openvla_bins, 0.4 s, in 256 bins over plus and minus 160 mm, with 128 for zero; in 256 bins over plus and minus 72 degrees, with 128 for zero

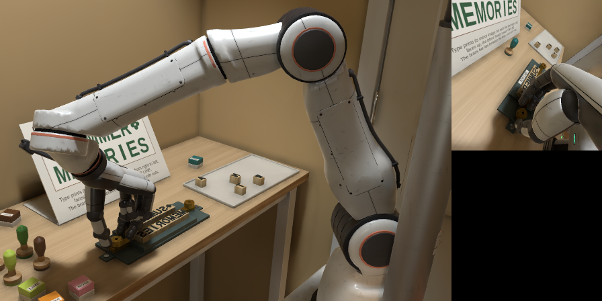R -223 171 962, -5 93 35, 54 -27 80, 30, tips 21 40 177, 34 91 178, 9 93 178, -14 57 85, -30 56 78. Base. Camera 571, 5 -93 -37

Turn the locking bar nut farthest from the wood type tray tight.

130 133 130 132 52 98 34 128 133 128 128 123 128 128 124 128 128 128 131 128 127 133 128 128 128
